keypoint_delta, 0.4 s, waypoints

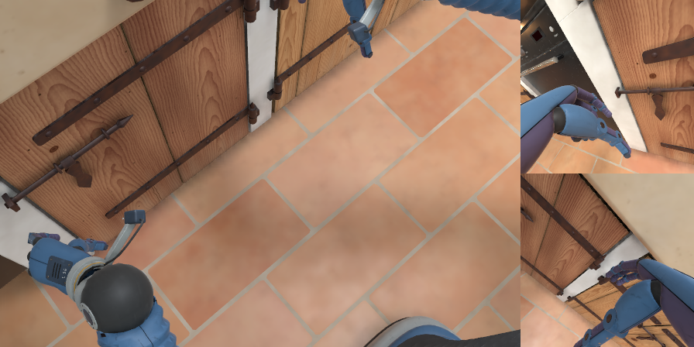R 119 733 515, 0 100 0, -65 0 76, 116, tips 15 -27 139, 23 111 142, 6 111 142, -11 111 137. L -289 874 200, -10 92 39, 98 17 -14, 37, tips 15 -3 143, 15 -76 142, 6 -35 80, -8 -32 71. Camera 1427, 0 94 34, 100 0 0

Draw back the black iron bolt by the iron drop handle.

R530500525 L519562528470482539478484509t499497500m500501500r500500499
